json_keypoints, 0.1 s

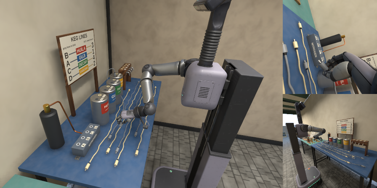R 444 55 133, 44 -24 -87, 88 34 35, 9, tips 13 30 104, 20 53 105, 5 49 106, -8 36 47. Base. Camera 227 743 726, 14 -87 -48, -98 -18 5
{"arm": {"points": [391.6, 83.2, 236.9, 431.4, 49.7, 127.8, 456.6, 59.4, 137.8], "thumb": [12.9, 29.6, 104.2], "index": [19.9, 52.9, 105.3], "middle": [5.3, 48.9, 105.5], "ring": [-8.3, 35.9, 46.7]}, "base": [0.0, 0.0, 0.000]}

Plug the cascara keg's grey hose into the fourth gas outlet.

{"arm": {"points": [399.0, 89.5, 236.8, 452.4, 50.5, 136.1, 468.8, 59.5, 143.3], "thumb": [13.9, 44.3, 99.0], "index": [18.8, 45.4, 103.2], "middle": [4.6, 41.0, 101.8], "ring": [-8.2, 35.9, 46.6]}}
